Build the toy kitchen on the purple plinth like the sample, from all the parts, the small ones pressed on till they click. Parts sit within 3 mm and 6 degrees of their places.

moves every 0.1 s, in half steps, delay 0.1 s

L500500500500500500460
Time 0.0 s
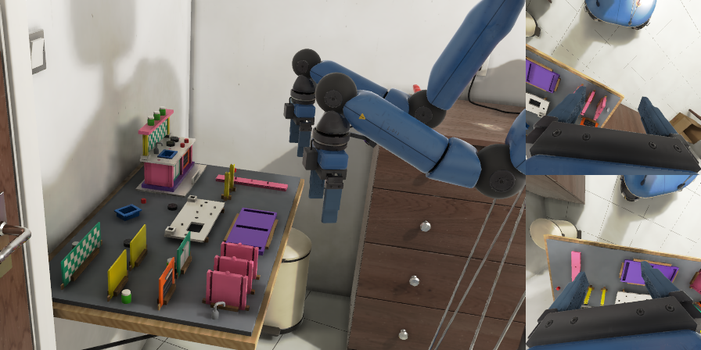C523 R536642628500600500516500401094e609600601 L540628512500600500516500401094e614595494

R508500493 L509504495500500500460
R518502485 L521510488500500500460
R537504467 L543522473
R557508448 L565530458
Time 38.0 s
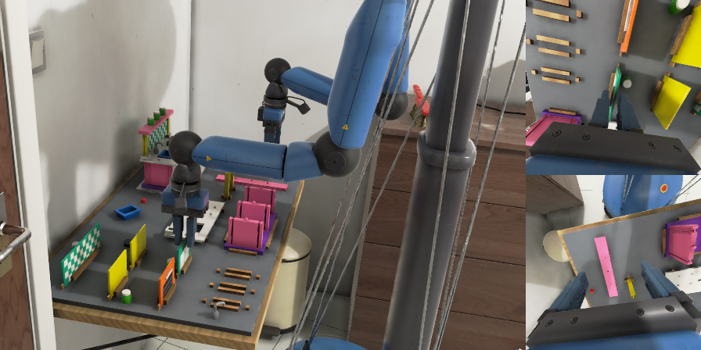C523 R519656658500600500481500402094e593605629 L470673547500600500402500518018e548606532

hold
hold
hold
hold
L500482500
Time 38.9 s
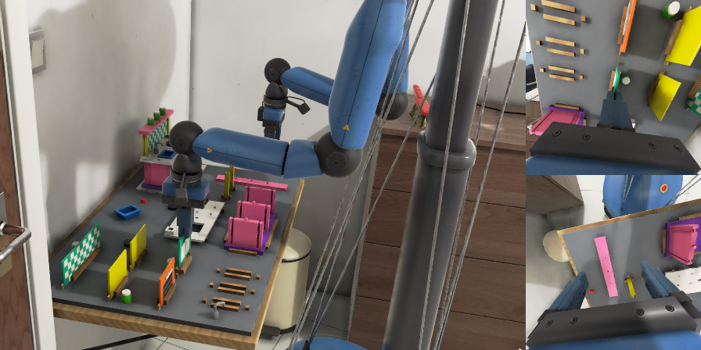C523 R519656658500600500481500402094e593605629 L470665547500600500402500518003e549606531

L557446541
L576464556
L584474562500500500500
L585478564
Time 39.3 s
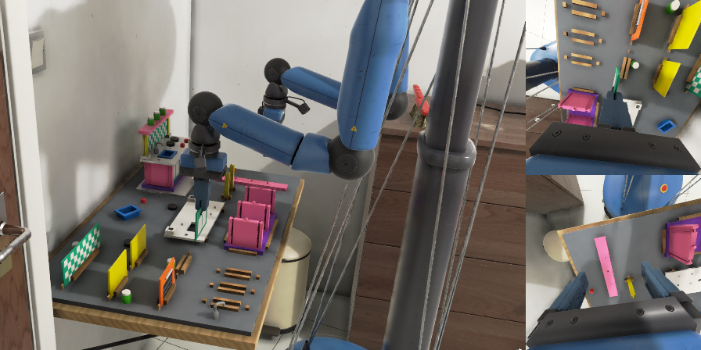C523 R519656658500600500481500402094e593605629 L481652555499600500402500518003e556607530

L585480564
L584480562
L584480562
L578488556
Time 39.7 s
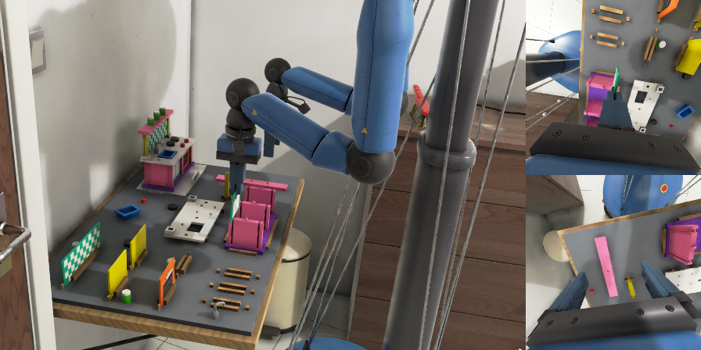C523 R519656658500600500481500402094e594605629 L499647569499600500402499518003e564606525

L568500550
L543516531
L519526515
L505522506
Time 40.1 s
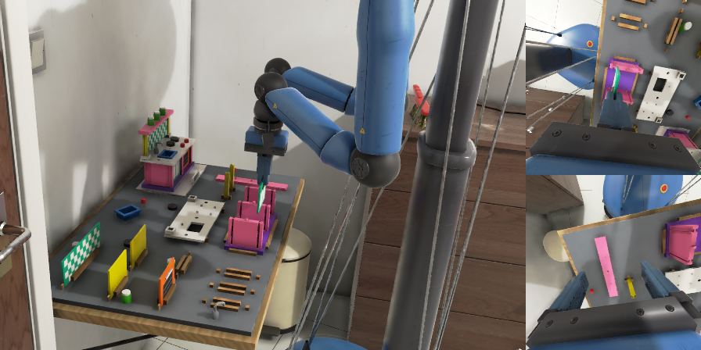C523 R519656658500600500481500402094e593605629 L513647579499600500402499518003e565606520

L501514502
L500508500
L500504500
L501502502
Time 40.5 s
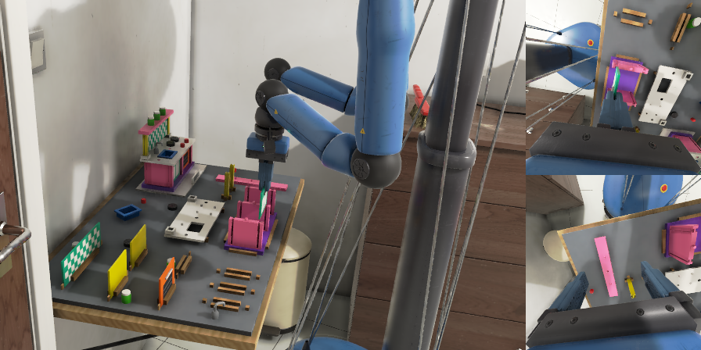C523 R519656658500600500481500402094e593605629 L514651580500600500402500518003e565606520

hold
hold
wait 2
L501502502
L503506503
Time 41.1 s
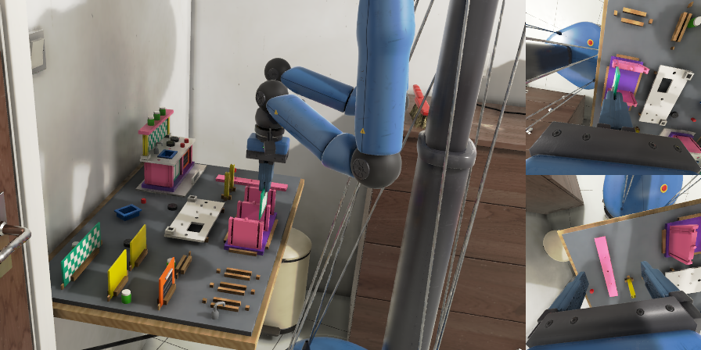C523 R519656658500600500481500402094e593605629 L514651580500600500402500518003e565606520

L501508502
L502508499
L502508499
L500508500
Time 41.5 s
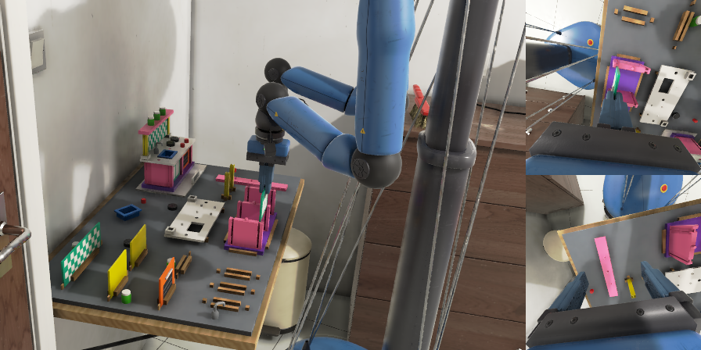C523 R519656658500600500481500402094e593605629 L514653580500600500402500518003e566606520

hold
hold
hold
L500516500
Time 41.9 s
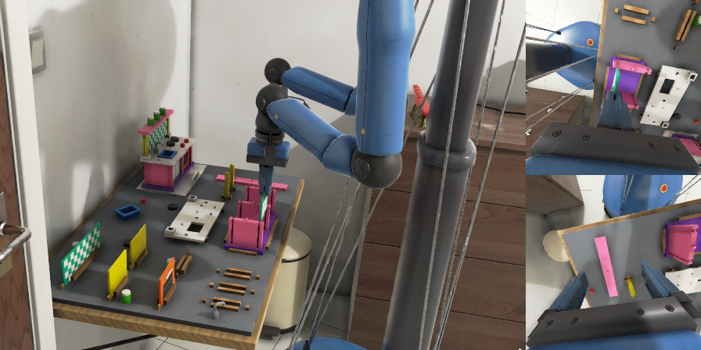C523 R519656658500600500481500402094e593605629 L514654580500600500402500518003e566606519

L500536500
L500558500
L502570499
L502558499
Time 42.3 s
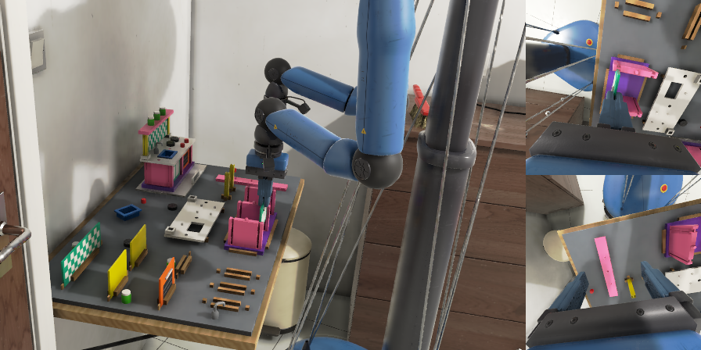C523 R519656658500600500481500402094e593605629 L514664580500600500402500518003e566606519

L500536500500500500511
L500516500
hold
hold
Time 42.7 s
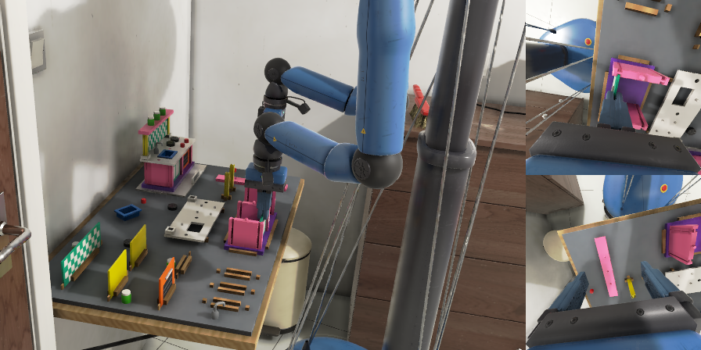C523 R519656658500600500481500402094e593605629 L514670580500600500402500518003e566605519

hold
hold
hold
hold
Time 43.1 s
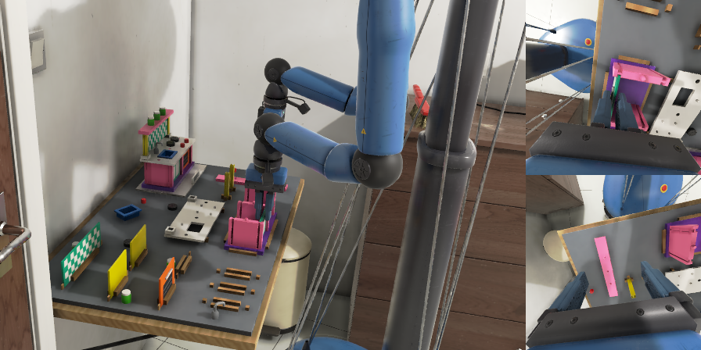C523 R519656658500600500481500402094e593605629 L514671580500600500402500518014e566606519

hold
L500484500
L499468498500500500504
L491454487
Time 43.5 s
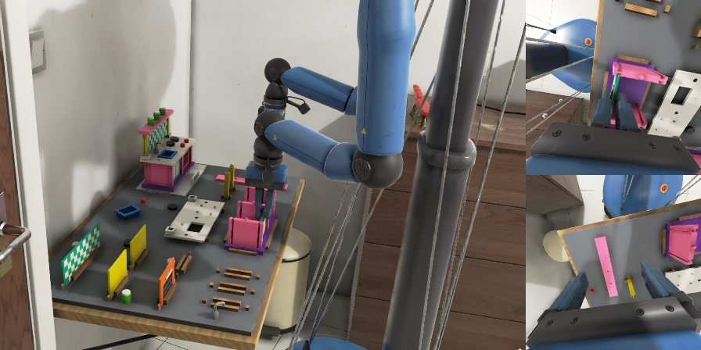C523 R519656658500600500481500402094e593605629 L514668580500600500402500518014e566606519

L478448472
L459466451
L445490431
L437502422
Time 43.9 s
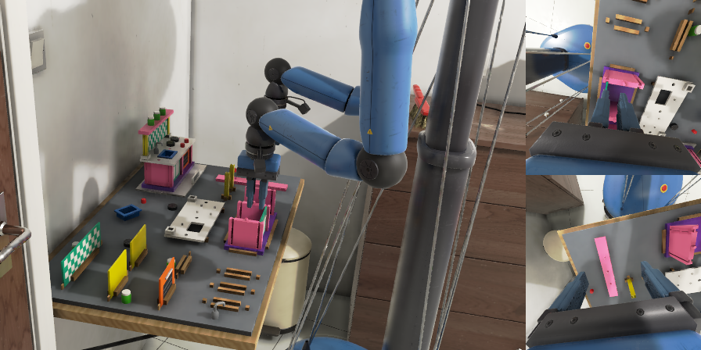C523 R519656658500600500481500402094e593605629 L508660572500600500402500518018e568605520

L435504419
L435504419
L436502418
L436502418
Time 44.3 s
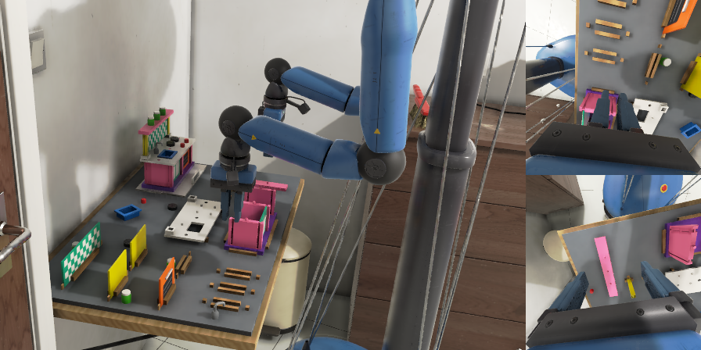C523 R519656658500600500481500402094e593605629 L494661554500600500402500518018e569606525

L435504419
L435504419
L435504419
L435504419
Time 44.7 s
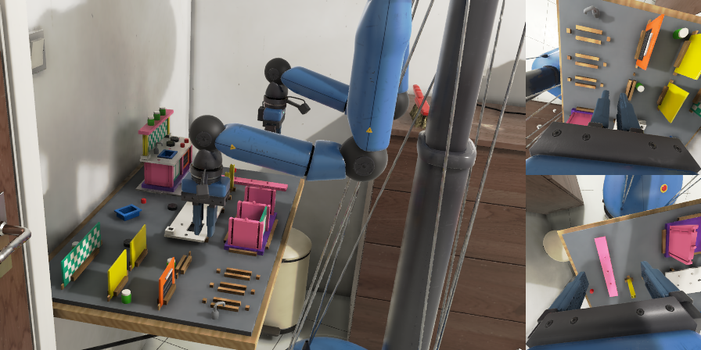C523 R519656658500600500481500402094e594605629 L479661537500600500402500518018e560607529

L436506421
L444514430
L453522443
L473526466
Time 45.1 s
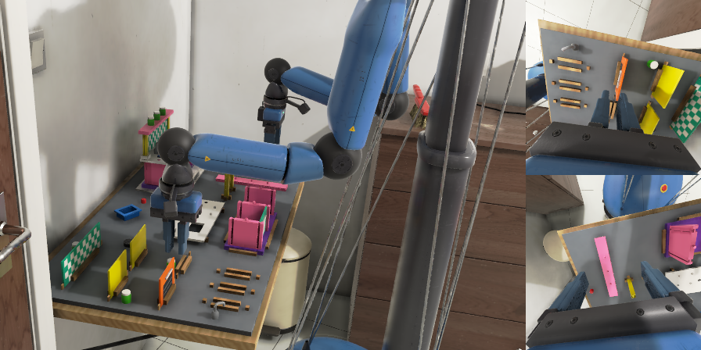C523 R519656658500600500481500402094e594605629 L467664520500600500402500518018e547606529

L488526486
L497520497
L499510498
L500504500
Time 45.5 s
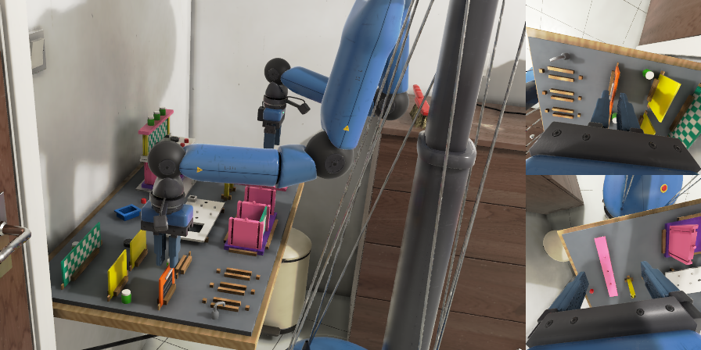C523 R519656658500600500481500402094e593605629 L464669517500600500402500518018e543606528

L498502501
hold
L500502500
hold
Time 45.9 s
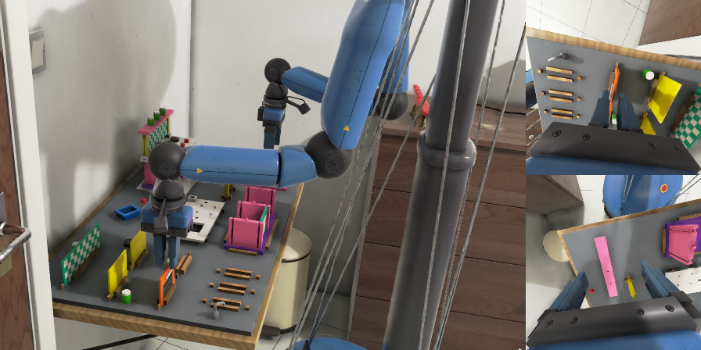C523 R519656658500600500481500402094e593605629 L464669517500600500402500518018e543605528

hold
hold
L500506500
L500514500
L500518500501500502500
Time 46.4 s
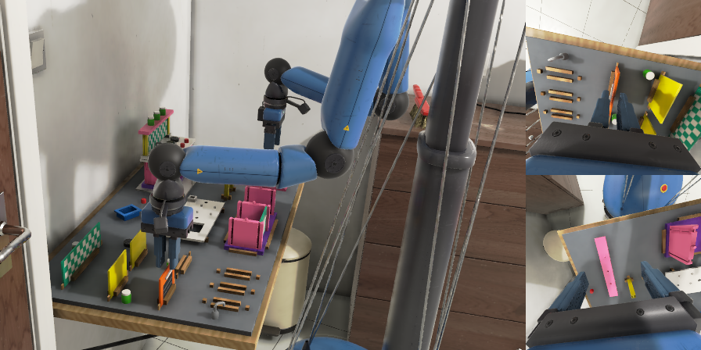C523 R519656658500600500481500402094e593605629 L464670517500600500402500518018e543605528

L500516500
hold
L500502500
L500500500500500500482
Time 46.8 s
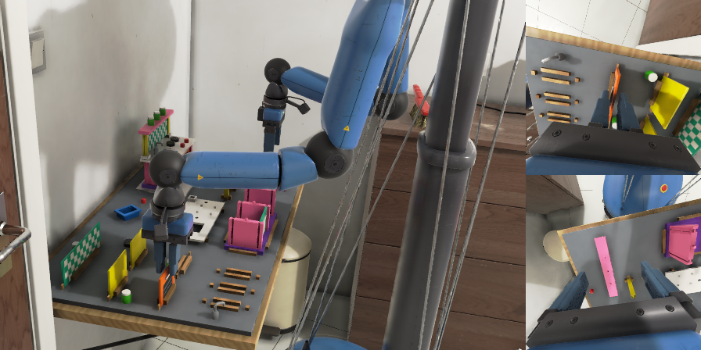C523 R519656658500600500481500402094e593605629 L464673517499600500402499518018e543606528

hold
hold
hold
hold
hold
